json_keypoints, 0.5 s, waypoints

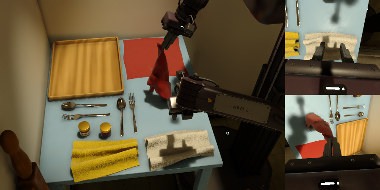R 357 -66 291, 43 0 -90, 90 -1 43, 2. L 331 152 152, 0 -26 -96, -100 0 0, 39. Base. Camera 548 810 1039, -8 -65 -75, -99 12 0
{"right": {"points": [305.4, -66.1, 399.1, 347.1, -66.4, 286.1, 366.7, -66.5, 295.4]}, "left": {"points": [330.9, 184.1, 268.0, 301.2, 152.3, 152.2, 360.6, 152.3, 152.2]}, "base": [0.0, 0.0, 0.000]}

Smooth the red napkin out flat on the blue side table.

{"right": {"points": [313.6, -67.7, 327.2, 330.6, -67.9, 207.9, 352.8, -68.0, 213.2]}, "left": {"points": [342.0, 144.6, 257.2, 311.9, 127.5, 138.5, 371.3, 127.3, 138.4]}, "base": [0.0, 0.1, 0.000]}
